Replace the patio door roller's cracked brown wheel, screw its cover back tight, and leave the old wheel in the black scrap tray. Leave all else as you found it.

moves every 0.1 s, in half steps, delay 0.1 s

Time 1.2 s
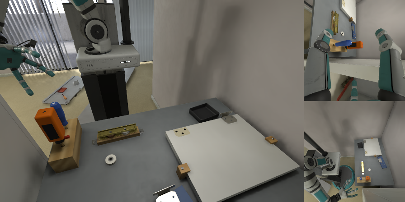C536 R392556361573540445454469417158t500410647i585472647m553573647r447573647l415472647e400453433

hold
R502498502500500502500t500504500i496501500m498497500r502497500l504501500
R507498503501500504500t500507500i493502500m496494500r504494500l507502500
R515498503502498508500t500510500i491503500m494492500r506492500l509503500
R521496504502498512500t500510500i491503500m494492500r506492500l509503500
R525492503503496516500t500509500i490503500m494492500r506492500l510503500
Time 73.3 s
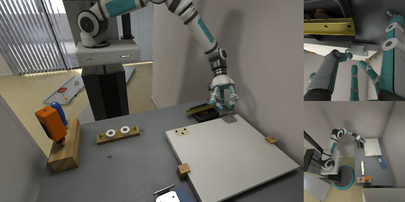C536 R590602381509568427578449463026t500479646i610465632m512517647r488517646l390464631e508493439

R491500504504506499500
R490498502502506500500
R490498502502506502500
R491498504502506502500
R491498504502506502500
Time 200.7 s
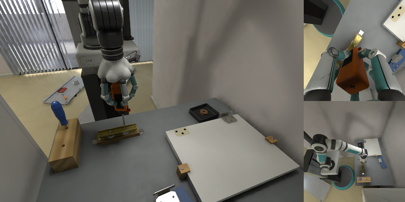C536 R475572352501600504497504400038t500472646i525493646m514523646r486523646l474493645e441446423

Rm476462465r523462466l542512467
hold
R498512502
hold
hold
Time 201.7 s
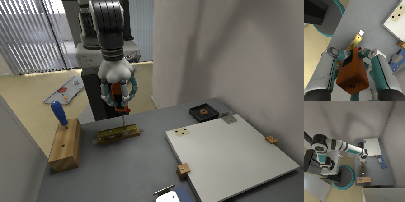C536 R475572352501600504497504400038t500472646i525493646m514522646r486523646l474492645e441447422

hold
hold
hold
hold
hold
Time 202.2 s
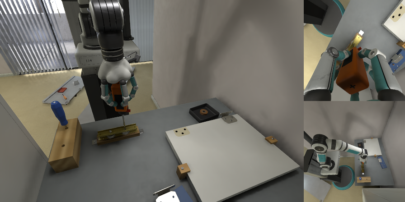C536 R475573352501600504497504400038t500472646i525493646m514522646r486523646l474492645e441447422

hold
R496512503
hold
Ri458514466r519460467l542510467
Ri458516465m473464465r515459467l541507468
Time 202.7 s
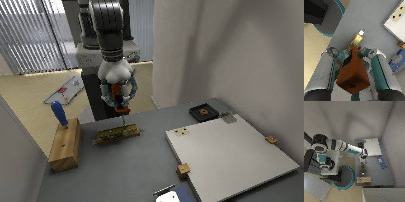C536 R474573352501600504498504400038t500472646i526490646m518520646r490524645l475495645e441447422

Ri458519465m470466466r511457468l540504469
hold
R501510504i458521465m469467466r510457469l540503469
R501504504498500500500
R501500504498492502500t501535477i458521464m469467466r509456468l541502469
R501496504498482502500
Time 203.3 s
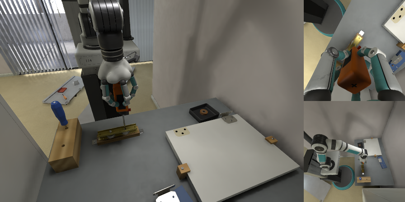C536 R475573352501600503501503400039t500472646i527489646m520519646r492525645l476496645e441447422

R501494504500474500500t501535477i458521463r510456467l541502468
R499488504500478500500
R497482505500486500500t501536477i458518464l542506467
R496476503500500498500t501536477m476464467l543508466
R492468500500510498500i458512466m477463465r525464465l541515466
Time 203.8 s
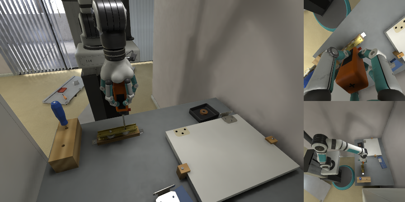C536 R475572353499600503521503402038t500471646i525493646m513522646r485522646l474491646e441446423

R476458492500516500500
R457454486500518500500
R442482483500512500500
R441496479
R454498485m476463465l542513466
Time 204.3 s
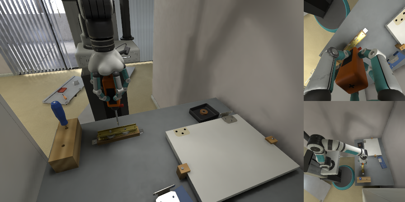C536 R467566350500600503511503401038t500471646i525493646m513522646r486522646l474492646e437445426

R470498492
R485496497
hold
hold
hold
hold
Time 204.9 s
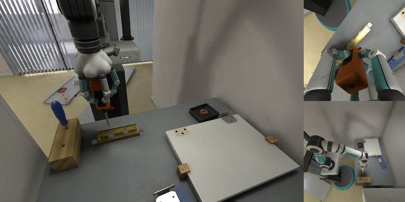C536 R461566348500600503511503401038t500471646i525493646m513522646r486522646l474492646e435445425

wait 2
R497504505
R497512507i459514466r523463465l542512466
R499516504
R498516502
R498514502
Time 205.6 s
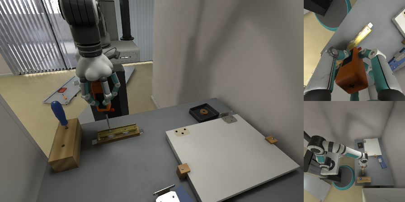C536 R461569348500600503511503401038t500471646i525493646m513522646r486522646l474491646e436445424

R496512503
R496510503
R496512503
hold
R498512502502500500500
